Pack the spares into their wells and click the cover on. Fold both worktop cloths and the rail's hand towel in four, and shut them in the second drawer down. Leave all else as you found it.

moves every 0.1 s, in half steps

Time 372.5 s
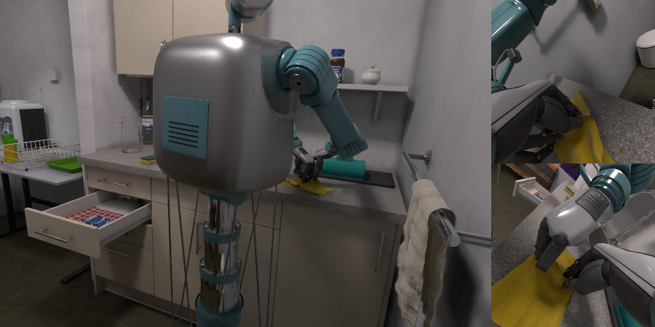C515 R574595567496600500426497567000t516538625i526550626m505552625e579542485 L561595554504600500426503568000t514464625i520450626m504447626e474534576

R502472502 L500474500
R502460500 L500460500
R502452500 L500454500
R502448500 L500450500
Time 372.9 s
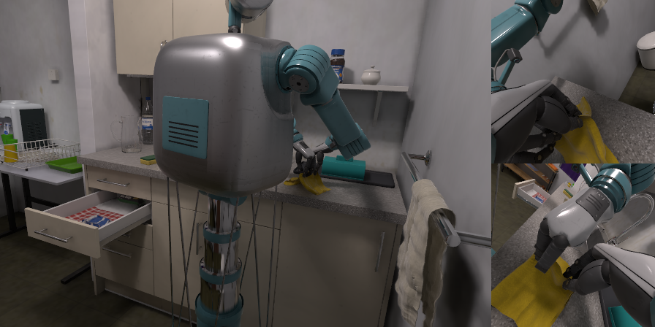C515 R573588567496600500426497567000t516538625i526550626m505552625e581541484 L561588554504600500426503568000t514464625i520450626m504447626e473531578

R502448500 L500450500
R502448500 L500450500
R502448500 L502448500e501472516
R502448500 L502450500
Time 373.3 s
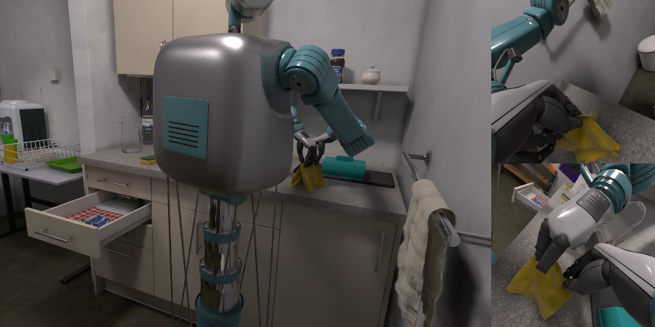C515 R573577566496600500426497567000t516538625i526550626m505552625e584538484 L561577554504600500426503568000t514464625i520450626m504447626e473526581

R500448500 L502452500
R500458500502502500500 L500460502
R500470500 L500470502
R500484500500500500500i494486494 L500484500
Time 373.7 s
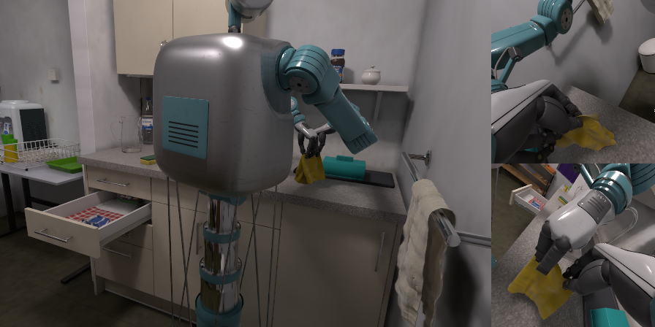C515 R573568566496600501427497568000t516538625i526550626m505552625e586536484 L562568554504600500426503568000t514464625i520450626m504447626e474522583

L500494500
hold
R502500500
Rt502526490
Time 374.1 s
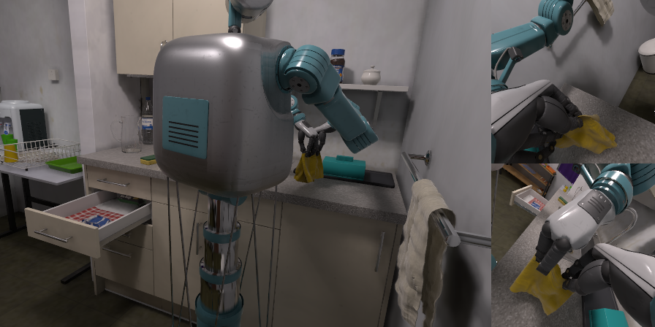C515 R573567566496600500426497568000t516538625i527548625m505552625e586536484 L562567554504600500426503568000t514464625i520450626m504447626e474522584

hold
R500500500
Rm500491496
hold
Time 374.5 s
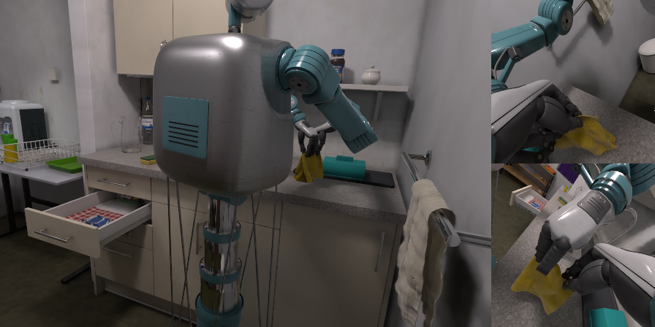C515 R573567566496600500427497568000t516538625i527548625m505552625e586536484 L562567554504600500426503568000t514464625i520450626m504447626e474522584

hold
hold
hold
hold
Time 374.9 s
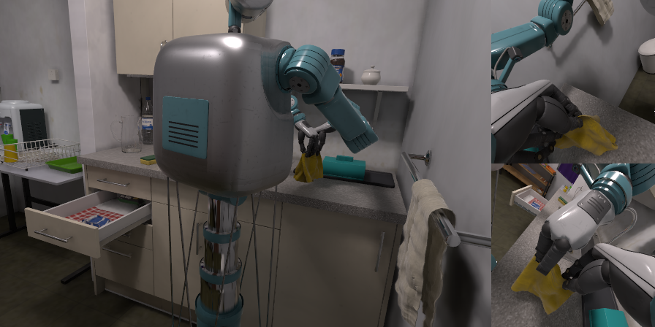C515 R573567566496600500427497568000t516538625i527548625m504552626e586536484 L562568554504600500426503568000t514464625i520450626m504447626e474522584

hold
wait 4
B499501500
B495504502
B489510504
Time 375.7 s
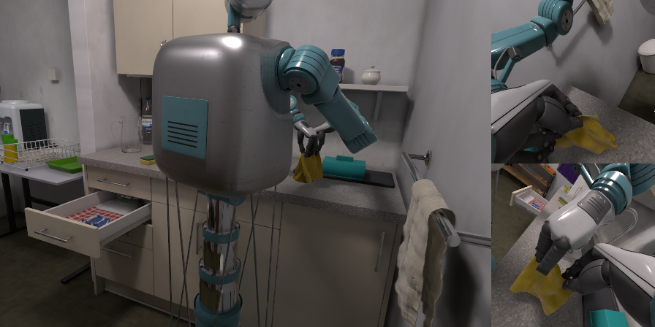C515 R572568567496600500426497567000t516538625i527548625m504552626e585536484 L560568554504600500426503567000t514464625i520450626m504447626e473522583

B482516506
L494498499 B475521508
B470526510
B465530511
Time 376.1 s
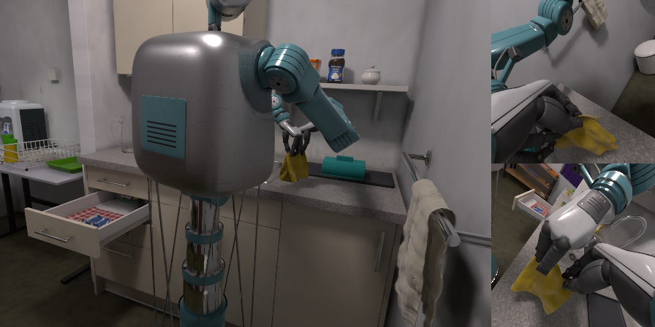C515 R554567566496600500424497565000t516538625i527548625m504552626e571536484 L543568553504600500424503565000t514464625i520450626m504447626e457522580

B461534513
B457537515
B454540516
B451542516
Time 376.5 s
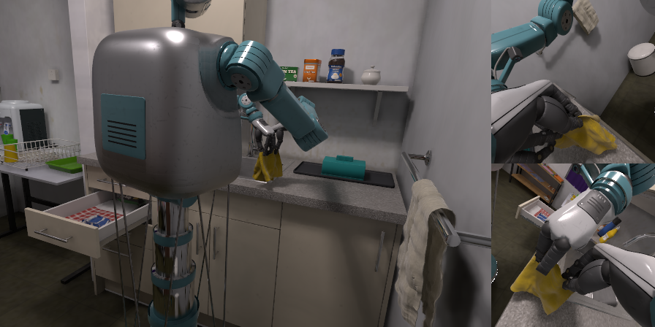C515 R529567564496600500422497562000t516538625i527548625m504552626e547536483 L518568551504600500422503562000t514464625i520450626m504447626e428522574

B449543516
B448544517
B448544518
B449544517
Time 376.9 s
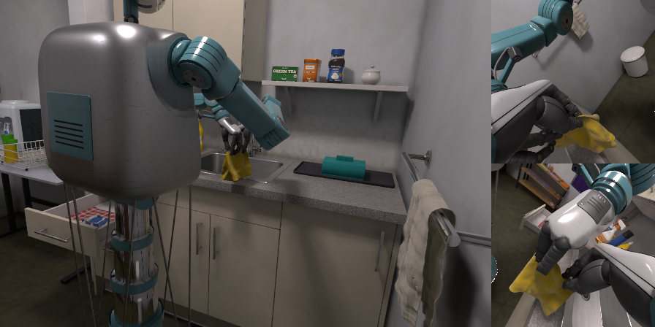C515 R490567559496600500418497558000t516538625i527549625m504552626e517536479 L480567545504600500418503557000t514464625i520450626m504447626e393522564

B450543517
B452541516
B455538515
B459535514
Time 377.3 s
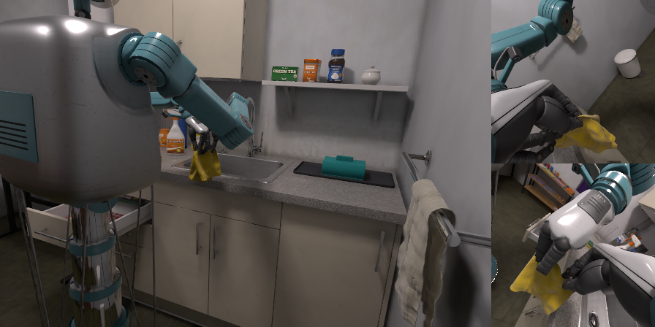C515 R459567553496600500416497554000t516538625i527549625m504552626e489536475 L450567539504600501415503553000t514464625i520450626m504447626e362522553

B463532512
B468528510
B473523509
B479518508
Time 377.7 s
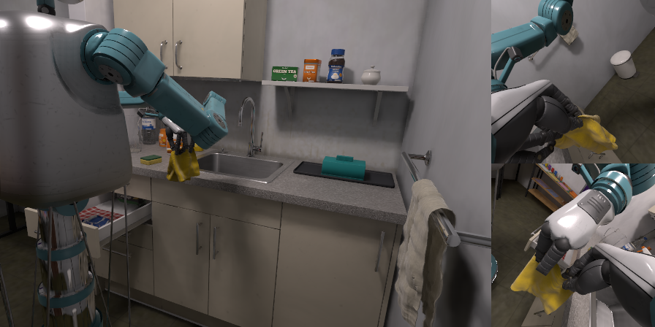C515 R439567548497600500414497551000t516538625i527549625m504552626e470536471 L430567534504600501414503551000t513464625i520450626m504447626e340522545

B485513505
B492508503
B497504501
B500506501
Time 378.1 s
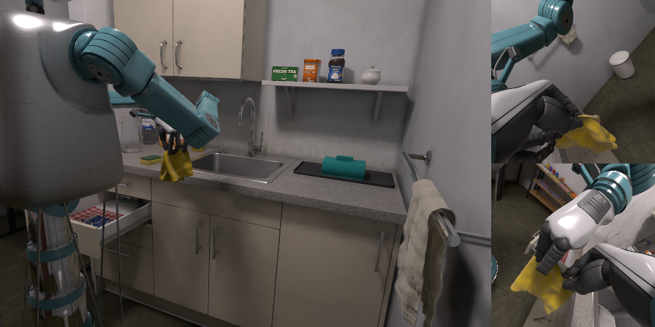C515 R434567548496600500414497550000t516538625i527549625m504552626e464536470 L426568533504600501413503550000t513464625i520450626m504447626e333522543

B499513502
B498522504
B497531506
B496540508
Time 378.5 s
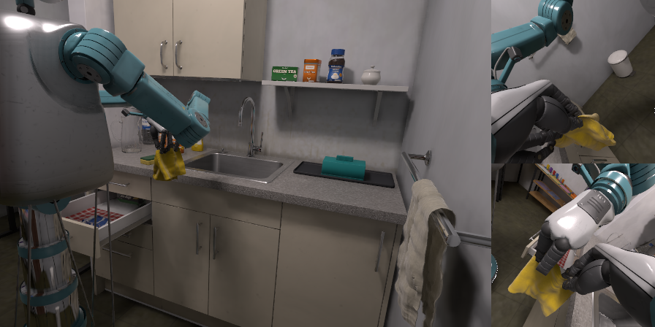C515 R423567552496600500413497549000t516538625i527549625m504552626e456536474 L414567538504600501413503549000t513464625i520450626m504447626e324522545

B495546509
B495552510
B495557510
B494561511
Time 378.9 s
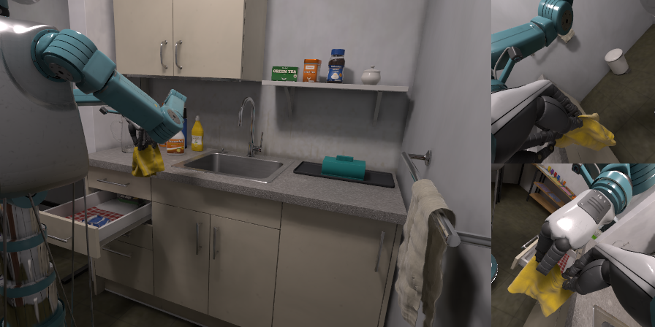C515 R396567562496600499411497546000t516538625i527549625m504552626e433536485 L388568547504600501411503546000t513464625i520450626m504447626e299522552

B493564512
B493567513
B494568513
B494567513
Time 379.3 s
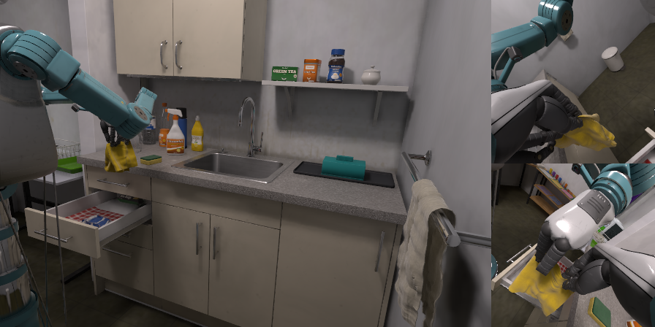C515 R363567573496600499410497543000t516538625i527549625m504552626e403536497 L356567558504600501409503542000t513464625i520450626m504447626e267522559

B494566513
B494564512
B494561511
B494556510
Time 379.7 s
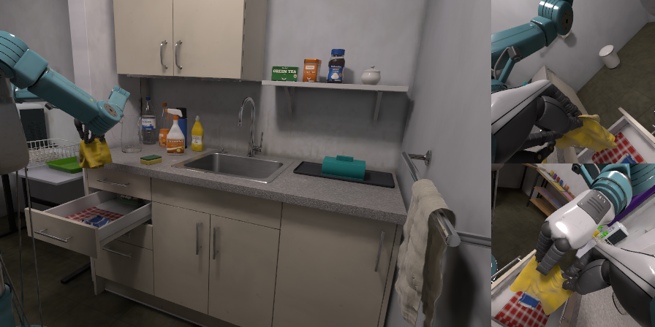C515 R335567581497600499408497540000t516538625i527549625m504552626e374536508 L328567566504600501408503539000t513464625i520450626m504447626e236522565

B495551510
B496545509
B496537507
B497530505
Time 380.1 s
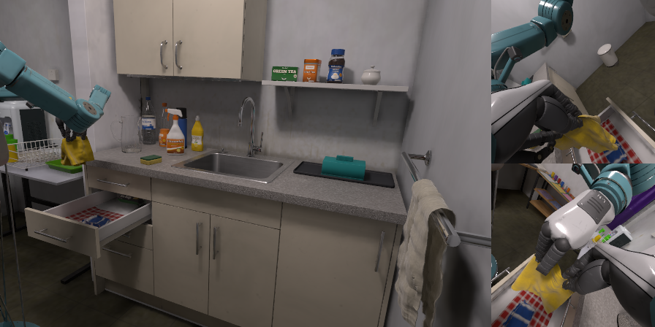C515 R310567588497600499407497537000t516538625i527549625m504552626e353536515 L303568572504600501407503537000t513464625i520450626m504447626e213522568

B498522504
B499513503
B500505501
hold
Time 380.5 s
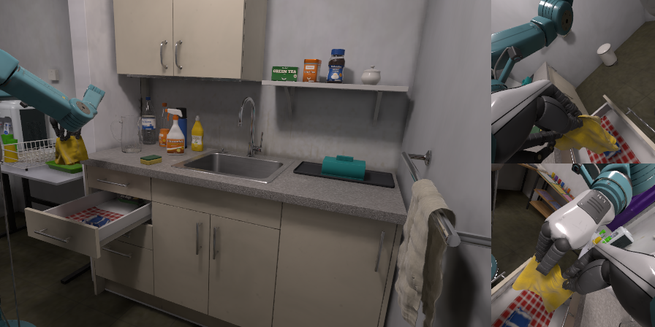C515 R304567589497600499407497536000t516538625i527549625m504552626e346536517 L298568573504600501407503536000t513464625i520450626m504447626e206522569

hold
hold
hold
hold
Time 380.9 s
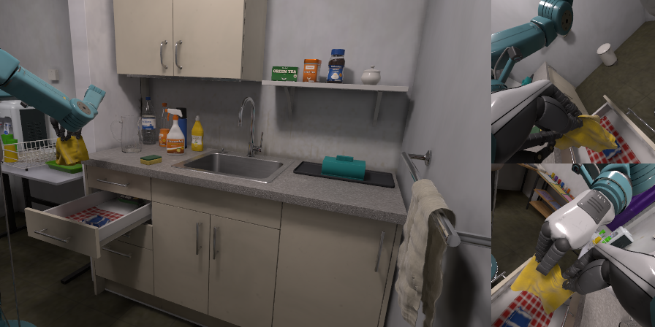C515 R305567589496600499407497536000t516538625i527549625m504552626e346536517 L298567573504600501407503536000t513464625i520450626m504447626e206522569

hold
hold
R500502500 L500502500
R500508500e500510500 L500508500e502516498
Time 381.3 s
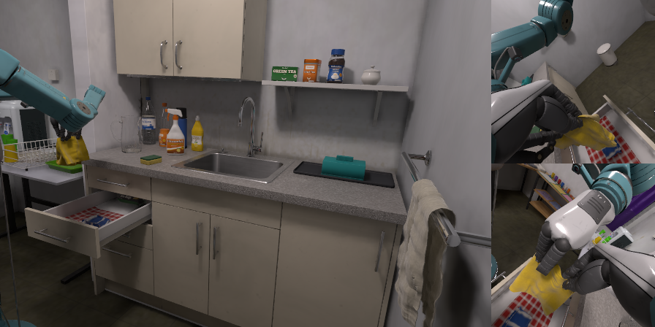C515 R305568589496600499407497536000t516538625i527549625m504552626e346536517 L298568573504600501407503536000t513464625i520450626m504447626e206522569

R500518500e500520502 L500518500e501532496
R500528500e500530502 L500528500e501542496
R500534502e500538502 L500534500e502548498
R500542500e502544502 L500542500e502554500
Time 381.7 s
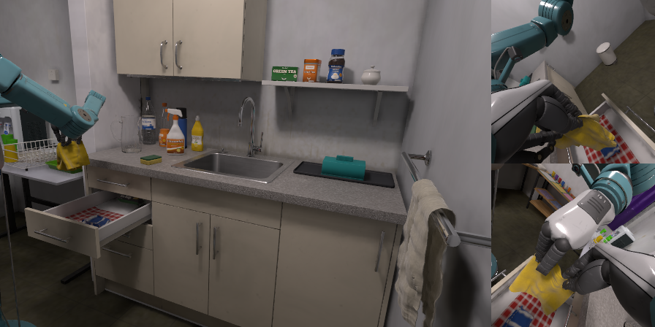C515 R305574589496600499407497536000t516538625i527548625m504552626e346542517 L298574573504600501407503536000t513464625i520450626m504447626e206530568

R500550500e502548502 L500550500e502558498
R502552500e502548500 L500550500e502558498
R500544500e502546502 L500546498e500552500
R500540500e503544504 L500540500e501548504
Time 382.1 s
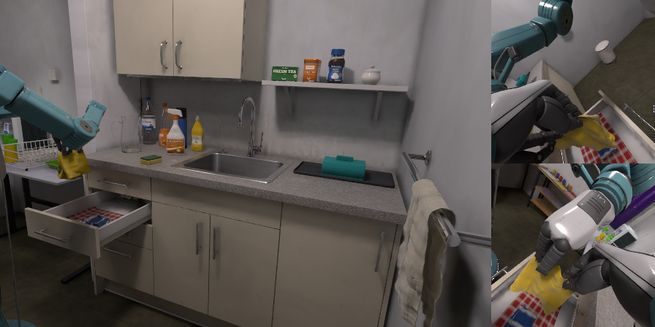C515 R305585589496600499407497536000t516538625i527548625m504552626e347552517 L298585573503600501407503536000t513464625i520450626m504447626e206542568

R500540502e503544504 L500540500e501548504
R502542502e503546504 L500542500e501550504
R502544500e505546503 L500544500e501550504
R500542500498500500500e505546503 L498542500498500500500e499548504
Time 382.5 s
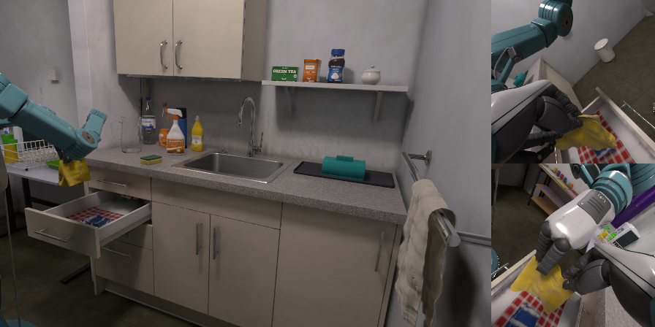C515 R305594589496600499407497536000t516538625i527548625m504552626e347562517 L299594573503600501407503536000t513464625i520450626m504447626e207553568

R500538500e505544505 L500538500e499548506
R500540500e505546503 L500542500e499550506
R500542500e507548503 L500542500e499550506
R500544500e507548503 L500544500e499552506
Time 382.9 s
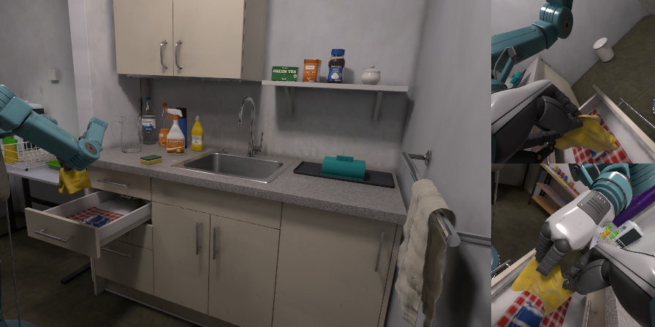C515 R305603589496600498407497537000t516538625i527548625m504552626e348572518 L299603573504600500407503536000t513464625i520450626m504447626e206563570

R500546502e507548503 L500544500e499552506
R500542502e505548503 L498544500e499552506
R500542500e507548503 L498542500e499550506
R500540500e507546503 L500540500e499550508
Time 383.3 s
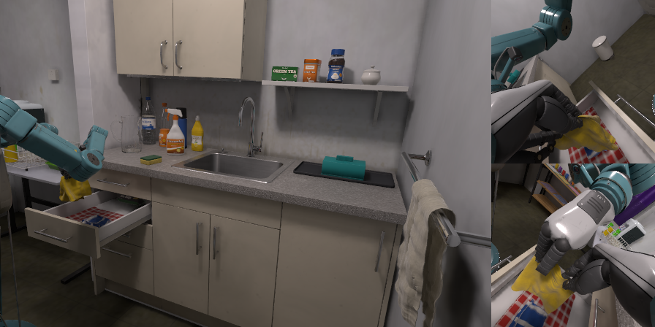C515 R305612589496600498407497537000t516538625i527548625m504552626e350582519 L298612573503600500407503536000t513464625i520450626m504447626e206574571

R500542500e507548503 L500540500e501550508
R502542500e507548505 L500542500e499550508
R500540500e507548505 L500542500e499550508
R500542500e507548505 L500542500e501550508
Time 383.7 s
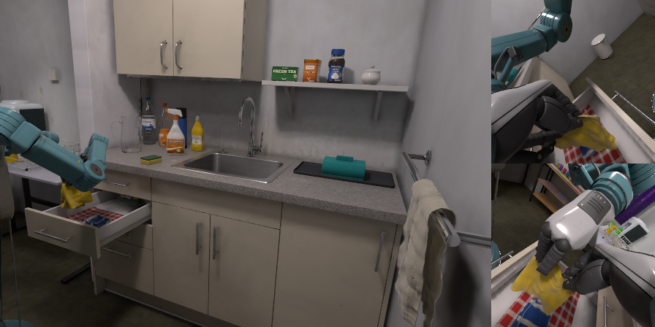C515 R305621589496600498407497537000t516538625i527548625m504552626e351592520 L298621574504600500407503536000t513464625i520450626m504447626e206585573

R500542500e509546505 L500542498e501552508
R500542500e509546505 L500542500e499552508
R500540502e509546505 L500542500e499552508
R500540500e509546505 L500540500e500550510
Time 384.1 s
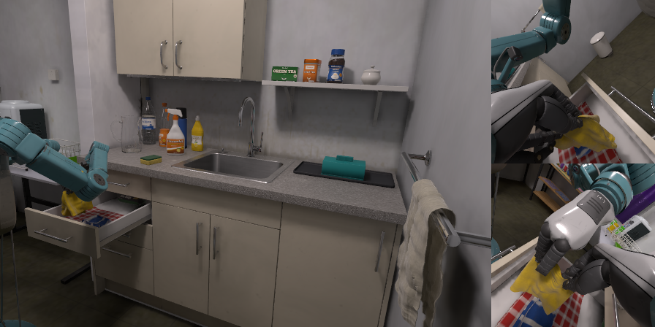C515 R305630589496600498407497537000t516538625i527548625m504552626e353603521 L298630573504600500407503536000t513464625i520450626m504447626e206596574

R500538500e509546505 L500536500e502550510
R500532500e511544506 L500530500e502548512
R500522500502500500500e511536508 L500524498502500500500e502540512
R500512500e509522505 L500514498e501526506
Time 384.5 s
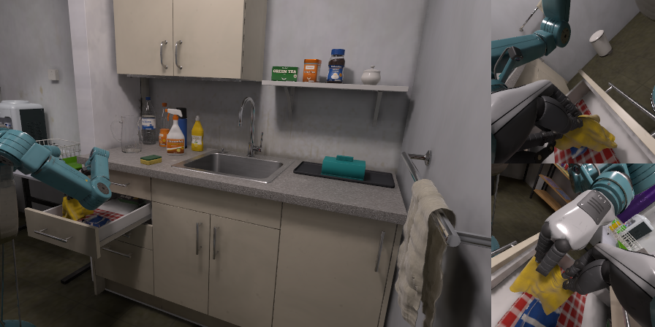C515 R305636589496600499407497537000t516538625i527548625m504552626e355612522 L298636573504600501407503536000t513464625i520450626m504447626e207606577

hold
hold
hold
hold
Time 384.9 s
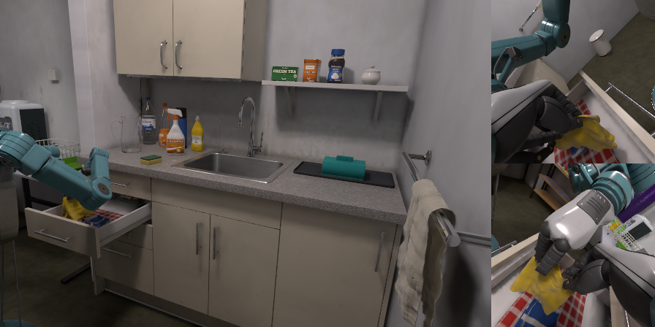C515 R305636589496600499407497537000t516538625i527548625m504552626e356612522 L298636573504600501407503536000t513464625i520450626m504447626e207607577

hold
R493504505501500506500 L491502506501500506500
R486506512504500512500 L484504513504500512500
R481508517506500513500 L479506518506500513500
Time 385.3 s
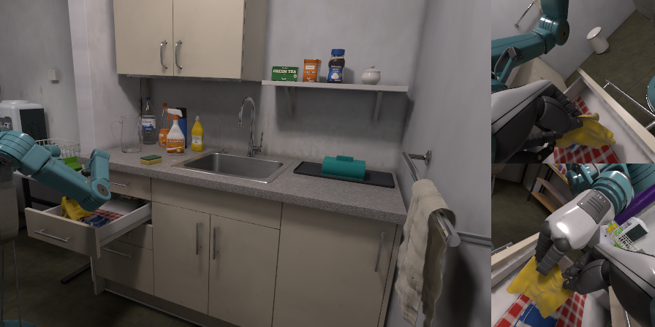C515 R302637591491600501407491537000t516538625i527548625m504552626e355613522 L296637575499600503407497536000t513464625i520450626m504447626e207606578

R477508520506500515500 L477508520506500515500
R475508520507500517500 L475508520507500517500
R475508520507500517500 L475508520507500519500
R475508520507500517500 L473508521507500519500
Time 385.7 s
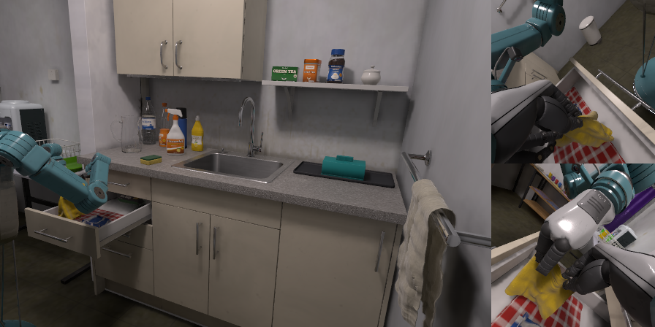C515 R297638595479598506409479536000t516538625i527548625m504552626e351616522 L290638580486599508408484536000t513464625i520450626m504447626e207603580

R475508520507500519500 L473508521507500517500
R475510520507500517500 L475508520507500517500
R475508520507500517500 L475508520505500517500
R475508520507500517500 L475508520505500517500
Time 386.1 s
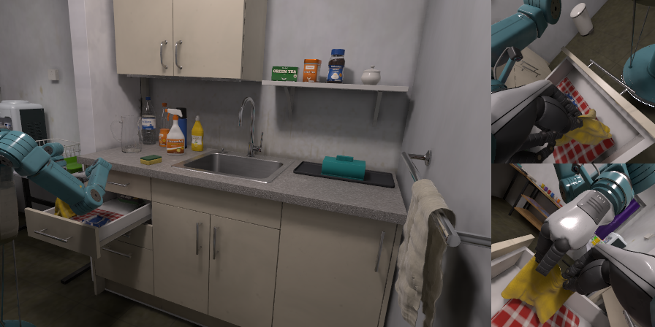C515 R291640600467594510413465534000t516538625i527548625m504552626e346618523 L284640584474596513411471535000t513464625i520450626m504447626e207600582

R475508518507500517500 L475508520507500517500
R478508516506500515500 L479506518506500515500
R484506513504500512500 L482504513504500512500
R491504508 L491502508503500506500
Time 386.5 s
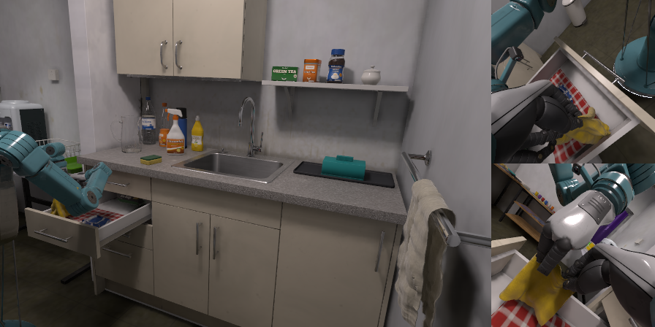C515 R286641603457590513417456533000t516538625i527548625m504552626e342620523 L280641588465592516414461534000t513464625i520450626m504447626e208598583

R496502503500500502500
hold
R502500500
hold
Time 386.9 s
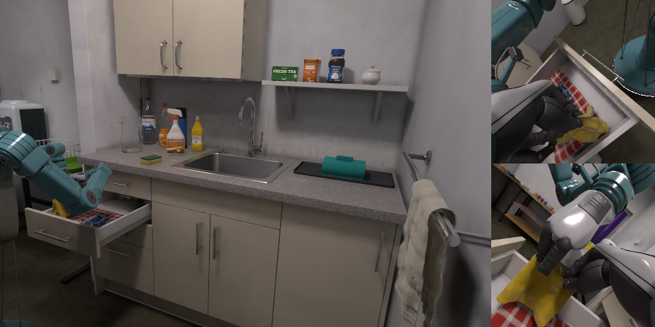C515 R286641603457589513417455533000t516538625i527548625m504552626e341620523 L280641588465592517414461534000t513464625i520450626m504447626e208598583

hold
hold
R502500500 L502500498
hold
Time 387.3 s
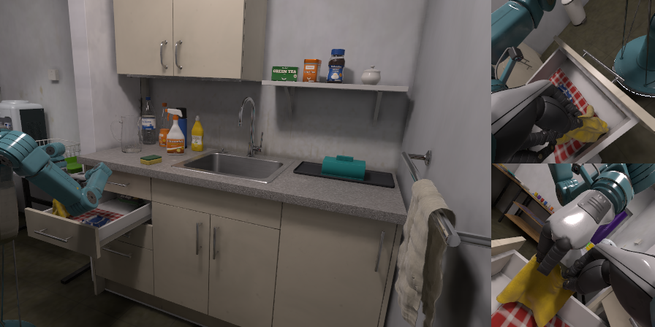C515 R286641603457589513417455533000t516538625i527548625m504552626e341620523 L280641588465592517414461534000t513464625i520450626m504447626e208598583

hold
hold
R498512502502498500500 L496512501
R496522503 L494524503
R492528503 L492530503
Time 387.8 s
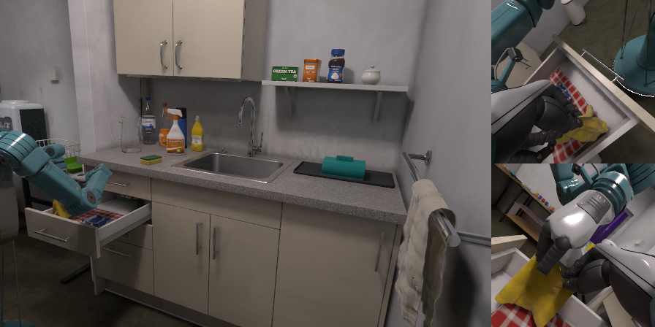C515 R286643603457589514417455532000t516538625i527548625m504552626e341620523 L279643588465592517414461534000t513464625i520450626m504447626e207599582

R494530503 L494530503
R500528500 L500530500
R508526497 L508526497500500502500
R517522495 L517520493
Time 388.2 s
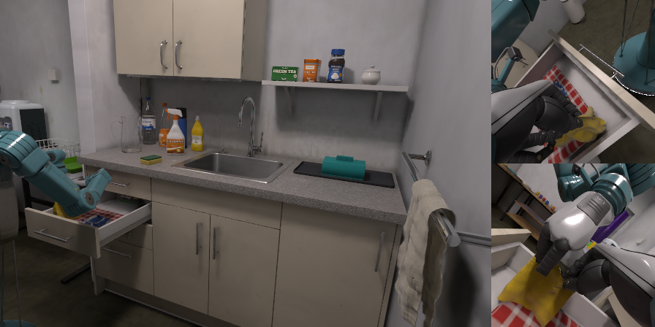C515 R286649604457589514417455532000t516538625i527548625m504552626e339621523 L279649588464592517415460534000t513464625i520450626m504447626e207601581

R525516492 L523516490
R527512490 L527512490
R527510490 L527510490
R529510489 L527510490
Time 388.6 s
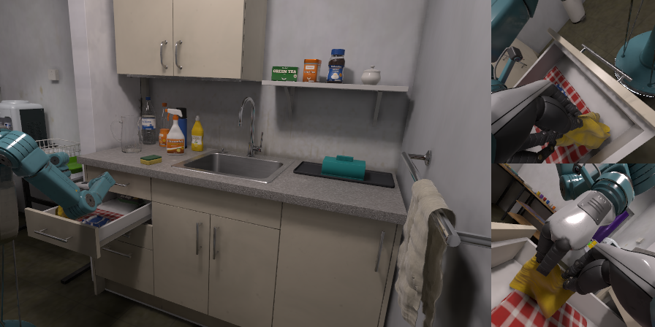C515 R291652602457589514417455532000t516538625i527548625m504552626e342622520 L285652586464592517415460534000t513464625i520450626m504447626e213602580

R529510489 L527510490
R525510492 L525510490
R521508493 L523508490
R514506496 L513504494
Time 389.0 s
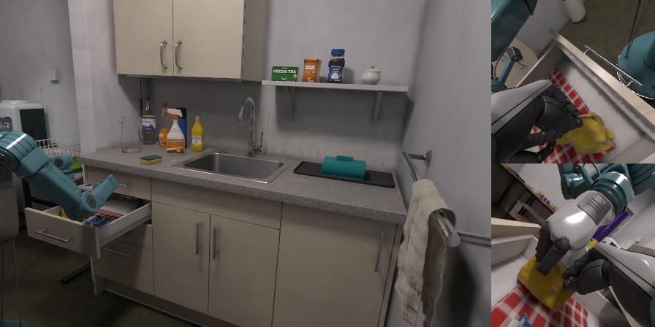C515 R296654600457589514417455532000t516538625i527548625m504552626e344622518 L290654584464592517415460534000t513464625i520450626m504447626e218603578

hold
R500500500
hold
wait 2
R508506497 L508506497
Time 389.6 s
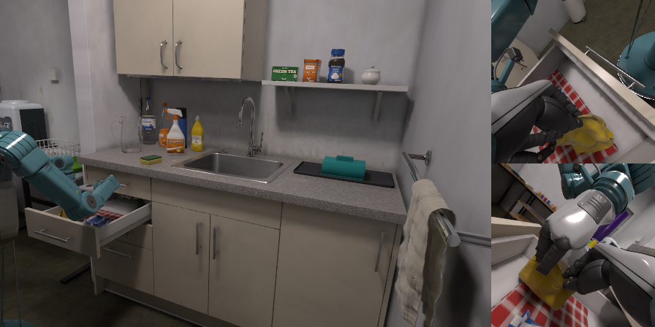C515 R297654599457589514417455532000t516538625i527548625m504552626e344622518 L291654584464592517415460534000t513464625i520450626m504447626e218603578

R517512493 L515514494
R523516492500500502500 L521516491
R523516492 L523516490
R521516491 L521516493
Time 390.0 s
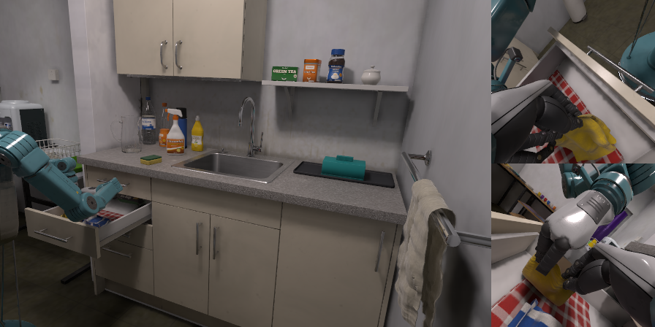C515 R301657598456589514417454532000t516538625i527548625m504552626e345623516 L295657582464592517415460534000t513464625i520450626m504447626e222603576

R521518491 L521516493
R521518493 L521518491500498498500e517498495
R521518493 L521518491e518494497
R521520493 L519518493e520494497
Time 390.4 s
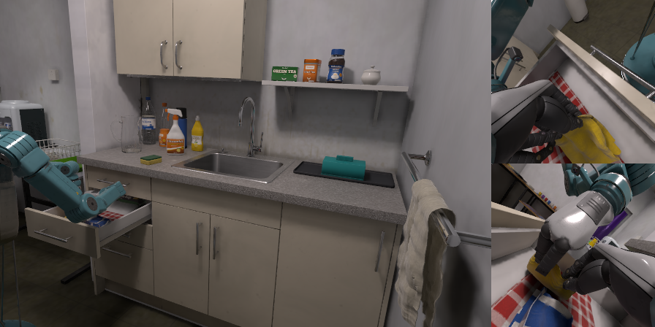C515 R305661596456589514417454532000t515538625i527548625m504552626e347623515 L299661580464592516414461533000t513464625i520450626m504447626e226603575

R521520493 L519520493e521494495
R519520493 L519520493e521494493
R519520493 L519520493e521494493
R517520493 L517520493e519496495
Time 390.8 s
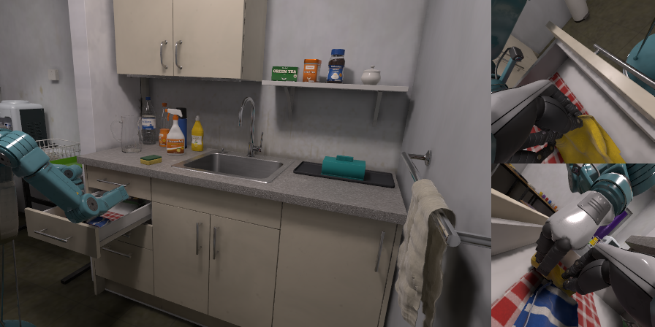C515 R309665594456589514417454532000t515538625i527548625m504552626e347623514 L303665579464592516414461533000t513464625i520450626m504447626e231602573

R515518494 L515518494e515496495
R510510496
hold
hold
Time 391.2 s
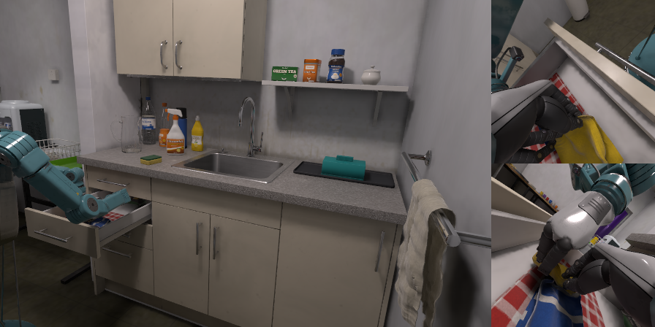C515 R312668593456589514417454532000t515538625i527548625m504552626e348623513 L305668578464592516414461533000t513464625i520450626m504447626e233601572

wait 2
Rt502525490 Lm501509496
Rt501516494i494493497m500497498 Lt503484494i500508496m501503497
Rt500500498i495506500m500508499 Lt502499498i501491501m500493499
Rt500488499i496518501m500516500 Lt502510499i501483500m500486499
Rt501485500i498519500m500515500 Lt501513501i500482500m500486500
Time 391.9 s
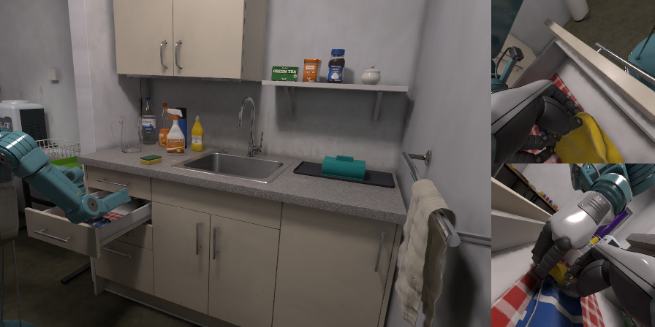C515 R312668594457589514417454532006t515536624i522555626m504559625e348623514 L305668578464592516414461533008t515464623i521442626m504440625e233601572

Rt501487500i498515499 Lt500512501i500488499
Rt500495500i499506499m500503500 Lt500505500i500496499m500497500
Ri500501500 Lt500501500
Li500501500
